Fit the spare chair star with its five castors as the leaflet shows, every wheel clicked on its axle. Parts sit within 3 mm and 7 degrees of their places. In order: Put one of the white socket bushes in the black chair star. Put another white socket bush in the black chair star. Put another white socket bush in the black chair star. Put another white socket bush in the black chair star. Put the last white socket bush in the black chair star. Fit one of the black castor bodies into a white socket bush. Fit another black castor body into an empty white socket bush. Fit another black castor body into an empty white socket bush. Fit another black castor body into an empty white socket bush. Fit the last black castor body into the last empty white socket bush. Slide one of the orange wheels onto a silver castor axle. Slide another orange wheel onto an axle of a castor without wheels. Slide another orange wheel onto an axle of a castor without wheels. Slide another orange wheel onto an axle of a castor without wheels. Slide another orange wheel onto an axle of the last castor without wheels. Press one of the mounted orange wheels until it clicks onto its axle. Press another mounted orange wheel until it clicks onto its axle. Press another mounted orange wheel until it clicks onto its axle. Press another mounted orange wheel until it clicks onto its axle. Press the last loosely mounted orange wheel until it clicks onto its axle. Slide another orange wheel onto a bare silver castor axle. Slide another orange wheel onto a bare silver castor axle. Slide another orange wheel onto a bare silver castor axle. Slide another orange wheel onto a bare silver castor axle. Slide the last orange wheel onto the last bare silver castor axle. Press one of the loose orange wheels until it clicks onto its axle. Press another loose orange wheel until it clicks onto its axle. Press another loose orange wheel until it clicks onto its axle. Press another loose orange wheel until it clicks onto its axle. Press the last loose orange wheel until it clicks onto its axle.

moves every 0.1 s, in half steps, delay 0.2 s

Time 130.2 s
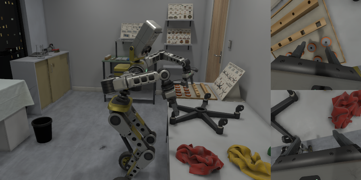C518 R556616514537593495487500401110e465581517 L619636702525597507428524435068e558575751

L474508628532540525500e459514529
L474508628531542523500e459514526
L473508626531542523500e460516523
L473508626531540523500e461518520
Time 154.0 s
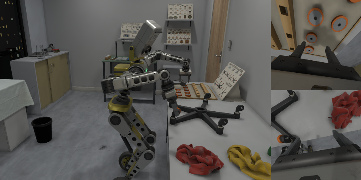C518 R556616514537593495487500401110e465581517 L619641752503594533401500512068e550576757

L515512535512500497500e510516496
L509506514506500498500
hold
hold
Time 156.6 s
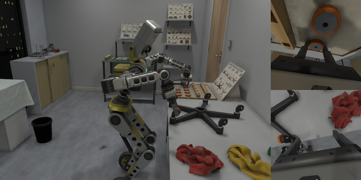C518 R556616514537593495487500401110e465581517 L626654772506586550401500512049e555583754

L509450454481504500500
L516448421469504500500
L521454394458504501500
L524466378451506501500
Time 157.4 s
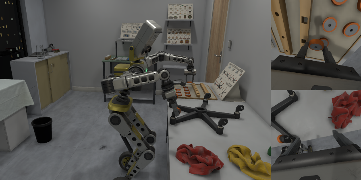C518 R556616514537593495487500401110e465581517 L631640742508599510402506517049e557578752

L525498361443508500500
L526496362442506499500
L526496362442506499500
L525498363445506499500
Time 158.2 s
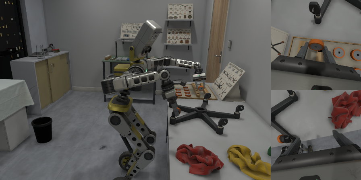C518 R556616514537593495487500401110e465582517 L642638683505575434403520516049e570589739

L510508418471504499500
L504504443483502499500
L500502462
L499500479
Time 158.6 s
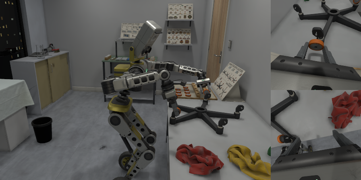C518 R556616514537593495487500401110e465582517 L645639659501550413404525513049e577600727

L500502488
L498502494
hold
hold
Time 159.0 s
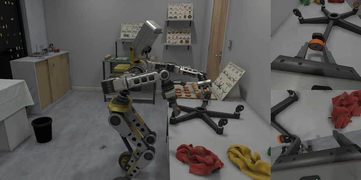C518 R556616514537593495487500401110e465582517 L645639655502549413404526513049e577600726

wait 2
L501498497
L502498492
L500498486
L499498484
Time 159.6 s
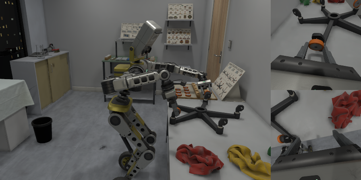C518 R556616514537593495487500401110e465582517 L645639654502549413404526513049e577600726

L498500485
L498500485
L498500489
hold
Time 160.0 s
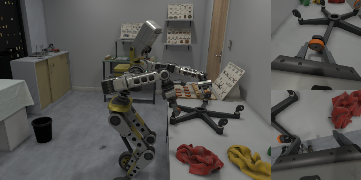C518 R556616514537593495487500401110e465582517 L645639651502549413404526513049e578600725

hold
hold
hold
L499500498
L500500496
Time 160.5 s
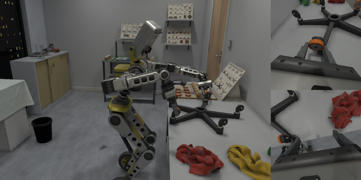C518 R556616514537593495487500401110e465582517 L645639650502549413404526513049e578600724

hold
hold
hold
L500500500500500500515
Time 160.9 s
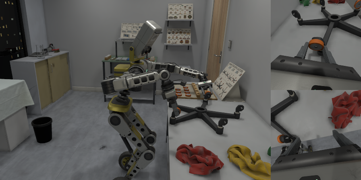C518 R556616514537593495487500401110e465582517 L645639649502549413404526513049e578600724

hold
hold
hold
hold
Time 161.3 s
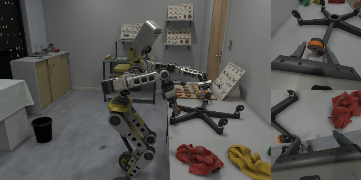C518 R556616514537593495487500401110e465582517 L645639649502549413404526513064e578600724

hold
L500496507
L500490514
L499482529
L499472536
L500454526
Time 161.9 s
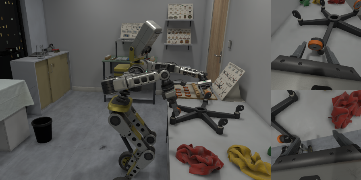C518 R556616514537593495487500401110e465582517 L645637653502549413404526513064e577600726

L498440508
L498432489e502464503
L502434480e504464495
L502450480e505474492
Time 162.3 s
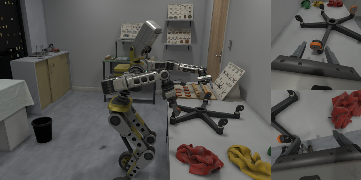C518 R556616514537593495487500401110e465582517 L645625655502549413404526513064e576594729

Re500504500 L500470486e502482496
L500486493
hold
hold
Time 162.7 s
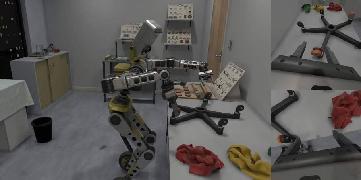C518 R556616514537593495487500401110e465581517 L645618652502549413404526513064e577589728

hold
hold
B500500496
B500500490
B500500483
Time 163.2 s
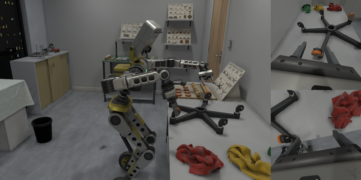C518 R555616514537593495486500401110e465581517 L645617652501549413404526513064e578589728

B500500477
R499500498 L499500498 B500500470
B500500463
B500500457
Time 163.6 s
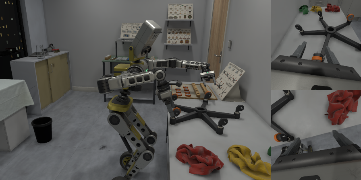C518 R547616510537593492480500402110e456581519 L645617641496549413405526519064e583589722

B500500451
R498500501 B500500446
L500500497 B500500441
B500500436
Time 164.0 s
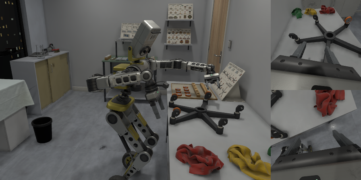C518 R527616503535593487466500406110e439581525 L643617619483549415409526533064e594589708

R499500499 B500500431
B500500427
B500500424
B500500421
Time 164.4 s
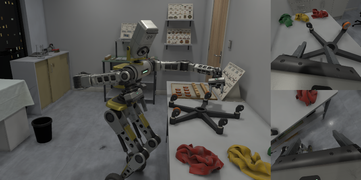C518 R498616499532593480448500415110e417581539 L636617588466549420418526551064e605589685

B500500418
B500500416
B500500415
B500500415
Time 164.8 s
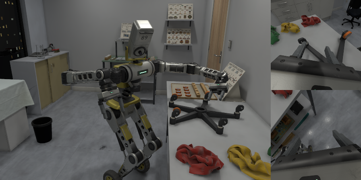C518 R463616501526593473429500430110e394581560 L619617555448549430432526569064e613589656

B500500415
B500500415
B500500416
B500500418
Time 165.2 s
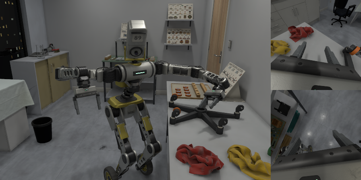C518 R429616513519593467413500450110e376581587 L593617525432549446452526584064e612589625

B500500420
B500500422
B500500425
B500500430
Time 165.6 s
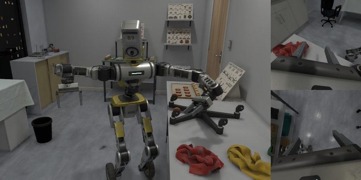C518 R403616529511593464405500470110e369581609 L566617506422549462471526592064e607589603

B500500434
B500500438
B500500443
B500500449
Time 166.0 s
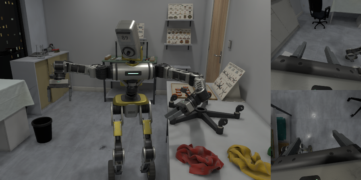C518 R382616550504593463400500490110e365581636 L536617494415549479491526596064e597589579

R502500499 B500500455
B500500461
L503500501 B500500467
B500500473
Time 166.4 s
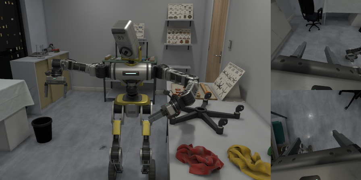C518 R369616568498593462400500507110e366581659 L512617488413549493506526596064e583589561

B500500480
R501500497 B500500487
L502500499
B506500499
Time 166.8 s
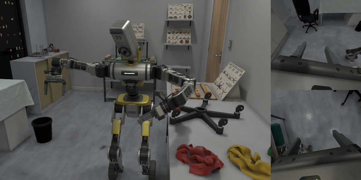C518 R364616576495593463401500513110e367581667 L502617488413549498513526596064e578589555

B519500500
B535500500
B548500500
B556500500
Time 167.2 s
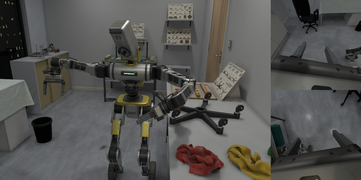C518 R363616569495593462401500513110e366581660 L501617480413549498513526596064e577589547

B558500500
L500500500 B554500500
B546500500
B534500500
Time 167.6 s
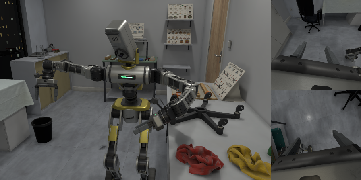C518 R360616545495593463401500513110e363581636 L498618456413549498513526596064e574589524

B518500500
B505500502
B498500510
B498500521
